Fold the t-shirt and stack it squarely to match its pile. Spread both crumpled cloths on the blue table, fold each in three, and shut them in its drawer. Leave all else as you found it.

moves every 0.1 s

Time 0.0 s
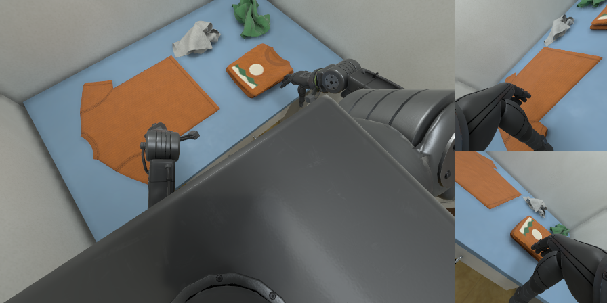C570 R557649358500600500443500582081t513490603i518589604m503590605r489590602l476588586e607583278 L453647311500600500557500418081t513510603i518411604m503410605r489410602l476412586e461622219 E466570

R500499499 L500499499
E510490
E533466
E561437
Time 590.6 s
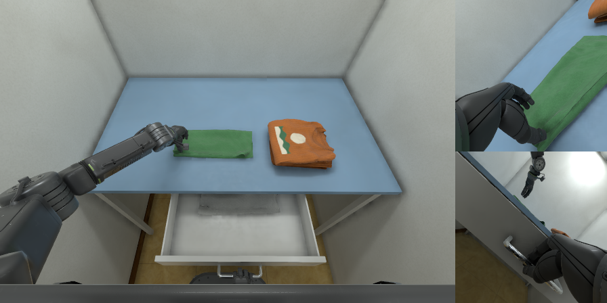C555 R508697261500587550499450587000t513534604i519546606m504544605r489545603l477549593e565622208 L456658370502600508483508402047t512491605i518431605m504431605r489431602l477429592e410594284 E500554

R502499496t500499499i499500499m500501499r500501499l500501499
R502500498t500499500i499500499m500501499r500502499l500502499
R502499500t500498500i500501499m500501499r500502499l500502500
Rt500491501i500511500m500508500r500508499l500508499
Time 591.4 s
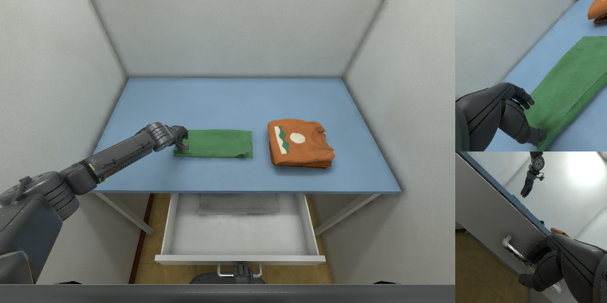C555 R508697262499587550500450587030t513519605i518561605m503562605r490560602l477563592e565622209 L456658371501600508483508402047t512491605i518431605m504431605r489431602l477429592e410595285 E500554

Ri500499501l500499500
Rm500498500
R500498499
R500497498
R500495498
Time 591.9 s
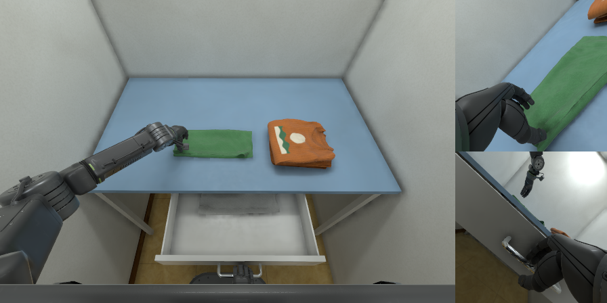C555 R508697262499587550500450587029t513518605i518560606m503560605r490561602l477563592e566622209 L456658371501600508483508402047t512491605i518431605m504431605r489431602l477429592e410595285 E500554

R501493497
R501491497
R501488497
R501486498
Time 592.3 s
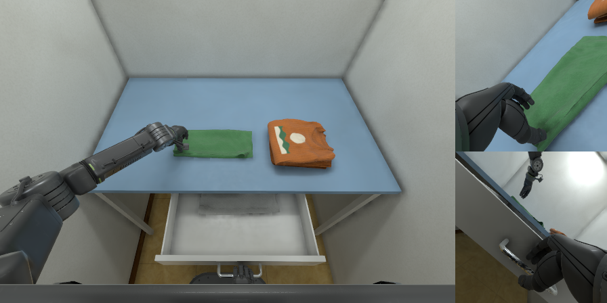C555 R508694261499587549500451587029t513518605i518560606m503560605r490561602l477563592e567621207 L456658371501600508483508402047t512491605i518431605m504431605r489431602l477429592e410595285 E500554

R501483499
R500480499
R500478498
R500476498
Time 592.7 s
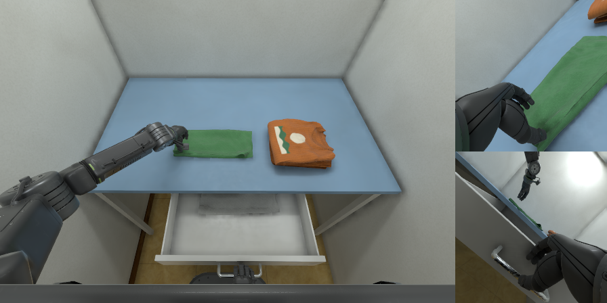C555 R508689261499587549500451587029t513518605i518560606m503560605r490561602l477563592e570619205 L456658371501600508483508402047t512491605i518431605m504431605r489431602l477429592e410595285 E500554

R501474501500499500500
R501470505499499500500
R502467511498498500500
R501465518497498500500
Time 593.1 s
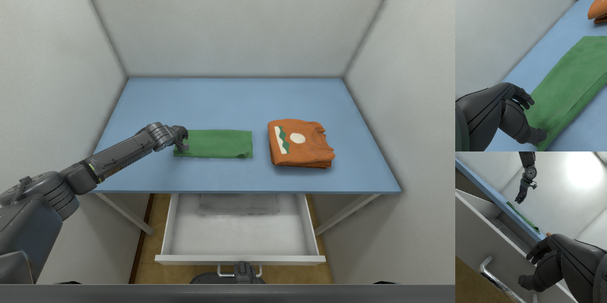C555 R509679262499588548499452588029t513518605i518560606m503560605r490561602l477563592e574617203 L456658371501600508483508402047t512491605i518431605m504431605r489431602l477429592e410595285 E500554

R502464523497498500500
R501465527497498500500
R502468531497498500500
R502472533496498500500
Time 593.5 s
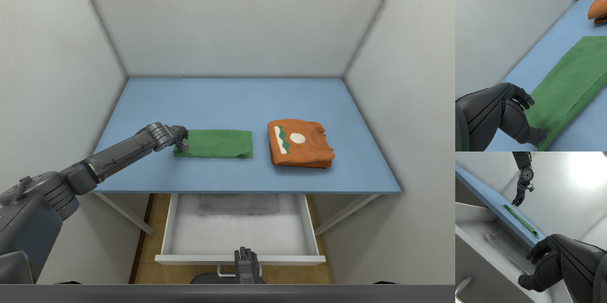C555 R509668270498590544497456590029t513518605i518560606m503560605r490561602l477563592e578616203 L456658371501600508483508402047t512491605i518431605m504431605r489431602l477429592e410595285 E500554

R503475537495498500500
R503477542494498499500e501509521
R503479547494498499500
R504480552494498499500
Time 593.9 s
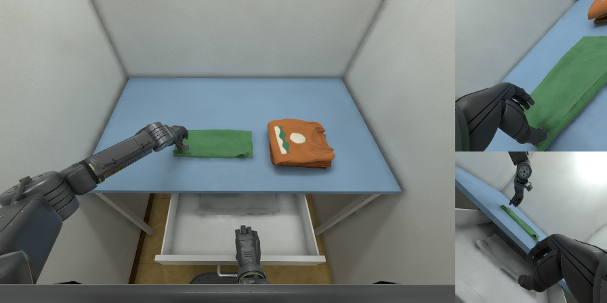C555 R510661283498592538494462592029t513518605i518560606m503560605r490561602l477562592e578618208 L456658371501600508483508402047t512491605i518431605m504431605r489431602l477429592e410595285 E500554

R504481555494497500500
R504482557494497500500e497513545
R504485557494497500500e497512550
R504487556494498500500e496510552
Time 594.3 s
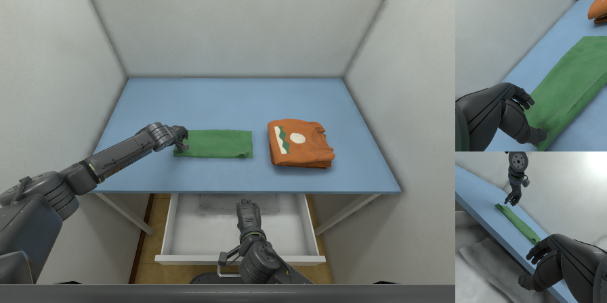C555 R511656301497595532491468594029t513518605i518560606m503560605r490561602l477562592e577622221 L456658371501600508483508402047t512491605i518431605m504431605r489431602l477429592e410595285 E500554

R503491554494498500500
R503493551495498500500
R503496548495498500500
R503497547496498499500
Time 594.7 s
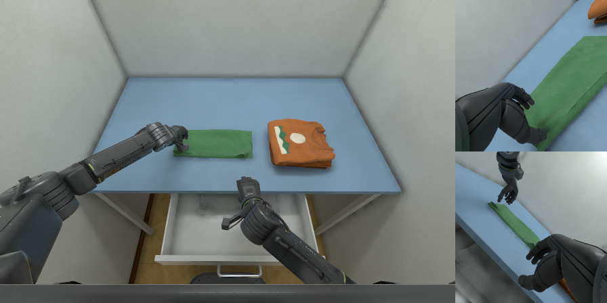C555 R512653318497597525489474596029t513518605i518560606m503560605r490561602l477562592e575624236 L456658371501600508483508402047t512491605i518431605m504431605r489431602l477429592e410594285 E500554

R503499545496498499500
R503499545496498500500
R503500544496498500500e494494541
R503500544496499500500e494492541
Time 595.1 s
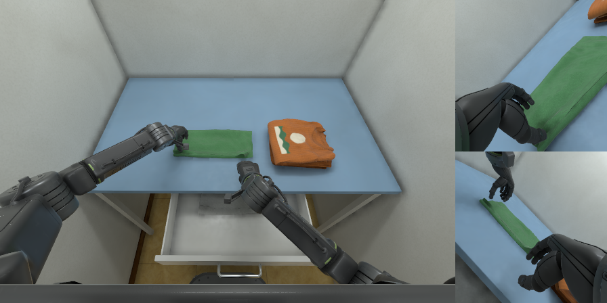C555 R512653331497598521487479597029t513518605i518560606m503560605r490561602l477562592e572624249 L456658371501600508483508402047t512491605i518431605m504431605r489431602l477429592e410594285 E500554

R502501543496499499500
R502501542496499499500
R502502541496498500500
R503503541497498500500
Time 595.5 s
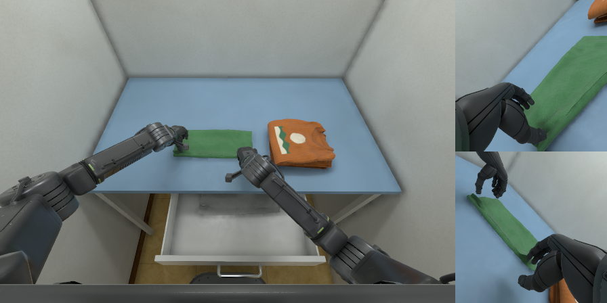C555 R513654346498599515485484598029t513518605i518560606m503560605r490561602l477562592e570621261 L456658370501600508483508402047t512491605i518431605m504431605r489431602l477429592e410594285 E500554

R503504539497498500500
R503505537497499500500
R502505533497499499500
R501505529497499500500
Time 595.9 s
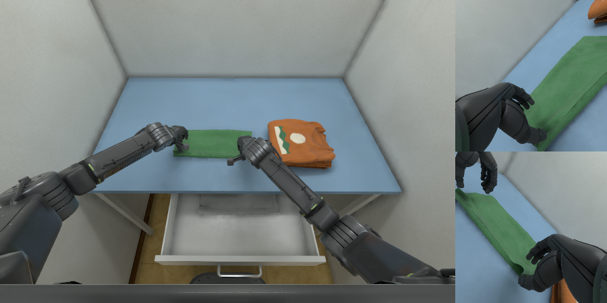C555 R514656359498599511483488598029t513518605i518560606m503560605r490561602l477562592e566617271 L456658370501600508483508402047t512491605i518431605m504431605r489431602l477429592e410594285 E500554

R501505524498499500500
R501504520498499500500
R501504516
R501503513
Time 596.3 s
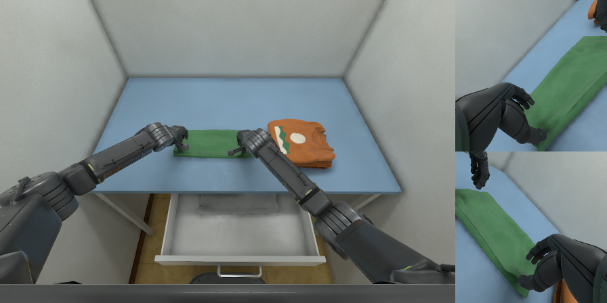C555 R514658366498600509482491598029t513518605i518560606m503560605r490561602l477562592e563614277 L456658370501600508483508402047t512491605i518431605m504431605r489431602l477429592e410594284 E500554

R501502509499500500500
hold
hold
hold
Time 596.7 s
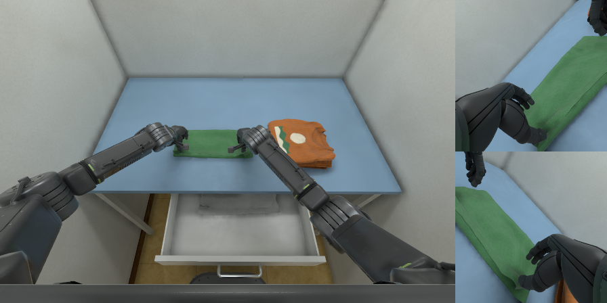C555 R514659368498600507482492598029t513518605i518560606m503560605r490561602l477562592e561613279 L456658370501600508483508402047t512491605i518431605m504431605r489431602l477429592e410594284 E500554

hold
R501502499t500495500i500505500m500505501r500505500l500505500 L500502499
R501506499t500491500i500509500m500509501r500509500l501506500 L500506499
R501511499m500508500l500506500 L500511499
R501514499l500505500 L500514499
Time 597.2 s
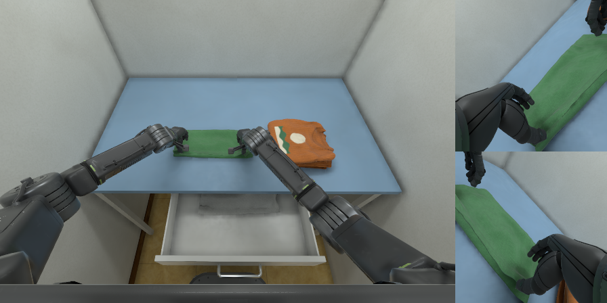C555 R514661368498600508482492598045t513511605i518568606m503568606r490569602l477569592e561613279 L456660370502600508483508402047t512491605i518431605m504431605r489431602l477429592e410595284 E500554

R501516498 L500517499500500501500
R500517498m500501500 L500518499
R501517498 L500519498
R501517499 L499518498
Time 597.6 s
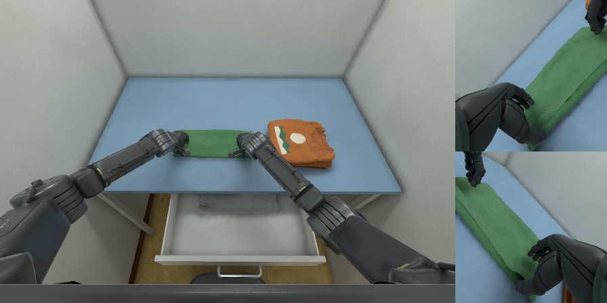C555 R514667368498600507482492598047t513509605i518569606m503569605r490570602l477571592e559613279 L456666370501600507483507402047t512491605i518431605m504431605r489431602l477429592e413597284 E500554

R501514499501500499500 L500515499
R501511499 L499511499
R501507499 L500507499
hold
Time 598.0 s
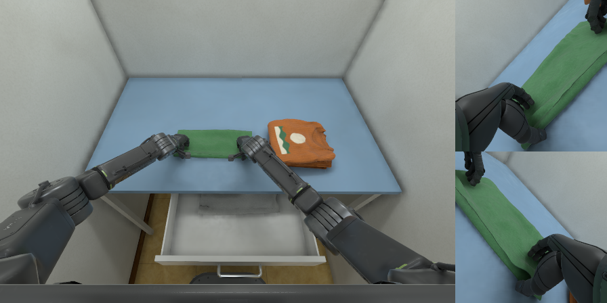C555 R514670368499600508482492598047t513509605i518569606m503569605r490570602l477571592e558613279 L455670370501600507483508402047t512491605i518431605m504431605r489431602l477429592e415599284 E500554

hold
hold
R500499499
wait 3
R501500499 L501500499
L501501499
R500501499 L501502499
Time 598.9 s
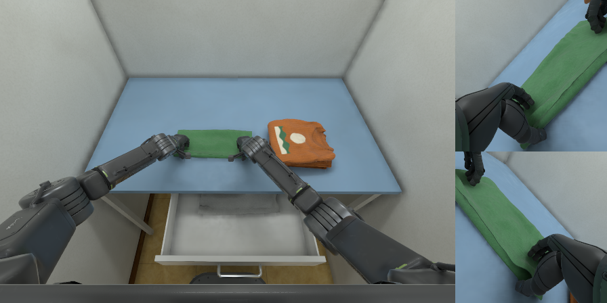C555 R514671368499600508482492598047t513509605i518569606m503569605r490570602l477571592e558613279 L455671370501600508483508402047t512491605i518431605m504431605r489431602l477429592e415599284 E500554

R500501499 L500503499
L500503499
L500504499
R500501499
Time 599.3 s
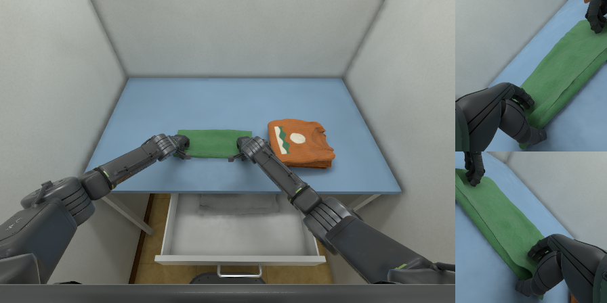C555 R514671369499600508482492598047t513509605i518569606m503569605r490570602l477571592e557613279 L455671371501600508483508402047t512491605i518431605m504431605r489431602l477429592e416599285 E500554

L500503499
hold
hold
R501501500t500505500i500495500m500495500r500495500l500496500 L500503500t500494500i500505500m500505500r500505500l500506500
R501501501
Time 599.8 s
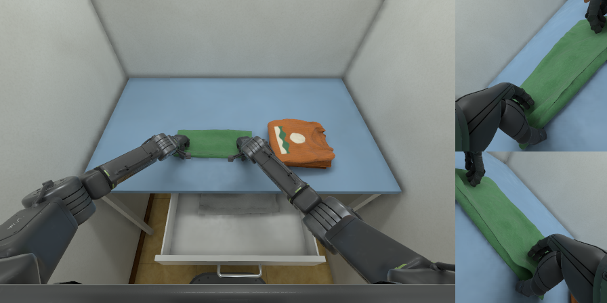C555 R514671369499600508482492598047t513509605i518568606m503568605r490569602l477571592e557613280 L455671371501600507483507402047t513491605i518432605m504432605r489431602l477430592e416599285 E500554

R500501502m500495500r500495500l500496500 L501502502i500505500m500505500r500505500l500506500
R500501503t500505500i500494500m500495500r500495500l500496500 L501502503i500505500m500505500r500506500l500506500
R500501504t500505500i500493500m500495500r500495500l500496500 L501502504i500505500m500505500r500506500l500506500
Ri500493500m500495500r500495500l500496500 L501502503t500499500i500505500m500505500r500506500l500506500
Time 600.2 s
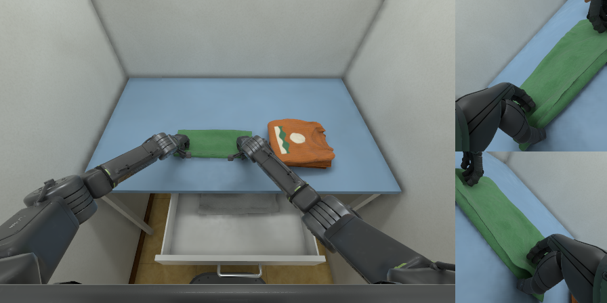C555 R514671370499600508482492598036t512513605i518561606m503561605r490562602l477565592e557613281 L455671372501600507483507402038t512489605i518439605m504439605r489439603l476439592e417599286 E500554

R500501503t500505500i500493500m500495500r500495500l500496500 L501502503i500505500m500505500r500506500l500505500
R500501503t500505500i500493500m500495500r500495500l500496500 L501502503i500505500m500505500r500506500l500505500
R500501503t500505500i500493500m500495500r500495500l500496500 L500501503t501499500i500505500m500505500r500506500l500505500
R500501503t500506500i500492500m500495500r500495500l500496500 L500501503i500505500m500505500r500506500l501505500
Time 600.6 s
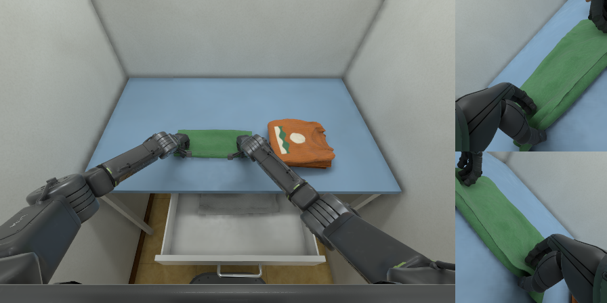C555 R514671371499600508482492598025t512516605i518552606m503556605r490556602l477560592e556612281 L456671373501600507483507402035t512492605i518444605m504445605r489446603l476445592e418599287 E500554

R500501503t500507500i500492500m500495500r500495500l500495500 L500501503i500505500m500505500r500506500l501505500
R500501503t500507500i500492500m500494500r500495500l500495500 L501502503i500506500m500505500r500506500l500505500
R500502503t500507499i500491498m500494499r500495500l500495500 L501502502i500506500m500505500r500506499l500505500
Rt500507499i499491497m500494499r500495500l500495500 L501502502i500506500m500505500r500506499l500505500
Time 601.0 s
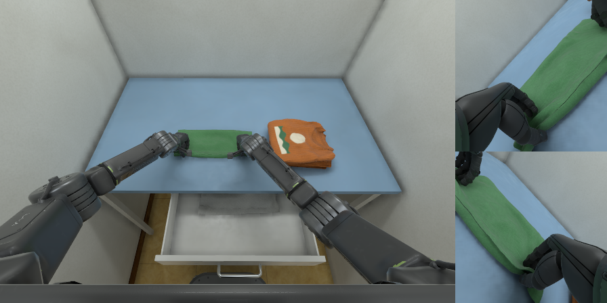C555 R514671372499600508482492598013t512521605i518544606m503549606r490550602l477554592e555611282 L456671374501600507483507402029t513492605i518451606m504451605r489453602l477451592e419599287 E500554

R500501502t500507500m500494500r500495500l500495500 L501502502t500497500i500506500m500505500r500506500l500505500
Rt500502500i500498499r500494500l500495500 Li500506500m500505500r500505500l500505500
R501502500m500495500r500494500l500494500 Li500507499m500506500r500505500l500505500
Rm500494499r500494500l500494500 Li500507498m500506500l500505500
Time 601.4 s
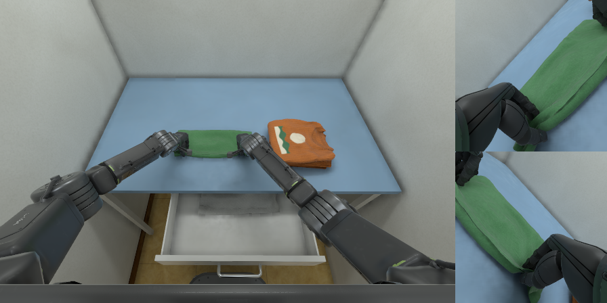C555 R513671373499600508482491598007t512522605i518537604m503545606r490544603l477548592e555611283 L456671375501600507483507402024t513493605i518457606m504456606r489460602l476457592e419599288 E500554

Rm500493499r500495500l500494500 Lm500506500
Rt501508499i500501500m500498499l500494500 Lt500488499m500501499
Rt501515497i499497499m501497498 L500503499t501480498i499505498m500503498
Rt502521494i499494497m501496497 Lt501475496i498508496m500504497
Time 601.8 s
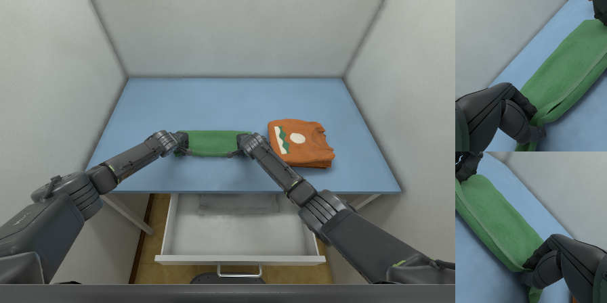C555 R513671373499600509482491598004t512523605i517537604m503542605r490539603l477541592e554611283 L456672375501600508483508402011t513485604i518463604m504460605r489462602l476460592e419599288 E500554

Rt502522493i499493497m501496498 Lt501479496m500506498
Rm500496498 Lt501483496m500506499
hold
Lm501504498
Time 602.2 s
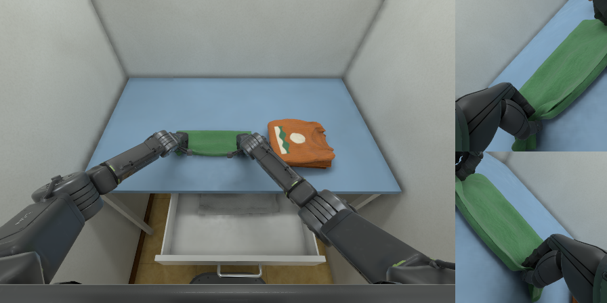C555 R513671373499600509482491598002t513525605i520538604m503541605r490539603l477540592e554611283 L456672375501600508483508402002t513477604i515464603m503463605r489462602l476460592e420599288 E500554

Li501507497
Rm501496498 Lt501484496
hold
Lt501483495
